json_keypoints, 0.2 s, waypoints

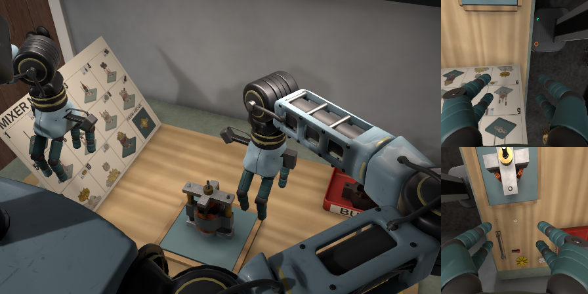R 446 -199 192, 1 0 -100, 99 -17 1, 71, tips 18 -43 128, 19 44 129, -19 45 131, -19 -46 131. L 391 193 215, 1 -1 -100, -100 6 -1, 74, tips 18 45 131, 19 -45 131, -19 -45 131, -19 45 131. Base. Camera -116 -324 780, 72 27 -64, 34 -94 -1
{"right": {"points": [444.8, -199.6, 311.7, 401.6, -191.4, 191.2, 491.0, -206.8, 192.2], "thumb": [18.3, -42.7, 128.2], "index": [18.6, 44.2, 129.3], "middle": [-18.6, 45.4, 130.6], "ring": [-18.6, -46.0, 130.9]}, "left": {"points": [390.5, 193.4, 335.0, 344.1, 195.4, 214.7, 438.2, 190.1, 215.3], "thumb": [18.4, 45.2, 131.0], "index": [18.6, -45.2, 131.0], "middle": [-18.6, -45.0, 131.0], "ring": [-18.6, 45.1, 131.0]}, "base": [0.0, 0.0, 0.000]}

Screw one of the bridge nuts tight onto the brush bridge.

{"right": {"points": [440.5, -252.9, 279.1, 410.5, -245.7, 159.0, 471.4, -260.0, 159.3], "thumb": [18.3, -27.7, 112.1], "index": [18.6, 28.2, 112.3], "middle": [-18.6, 28.4, 112.6], "ring": [-18.6, -31.0, 114.9]}, "left": {"points": [390.5, 193.6, 335.0, 344.0, 195.6, 214.7, 438.5, 190.4, 215.3], "thumb": [18.2, 45.6, 130.5], "index": [18.6, -45.5, 131.0], "middle": [-18.6, -45.0, 130.9]}, "base": [-0.2, -0.2, 0.000]}
